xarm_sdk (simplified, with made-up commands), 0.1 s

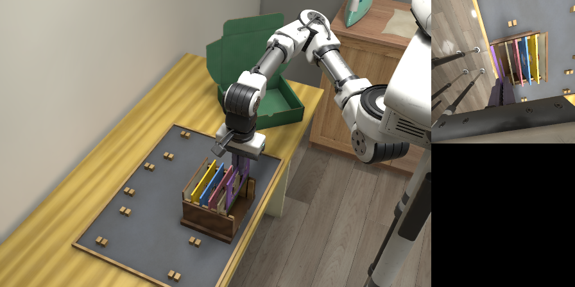R 524 146 209, 0 -1 -100, 99 10 0, 4. Base. Camera 167 854 1052, 37 -62 -69, -85 -52 0
arm.set_servo_cartesian([524.3, 146.5, 209.3, -179.9, 0.6, 95.7])
arm.set_gripper_position(28)
base.move(0.0, 0.0, 0.0)

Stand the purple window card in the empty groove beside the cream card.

arm.set_servo_cartesian([524.4, 146.6, 194.7, -180.1, 0.6, 95.8])
arm.set_gripper_position(0)
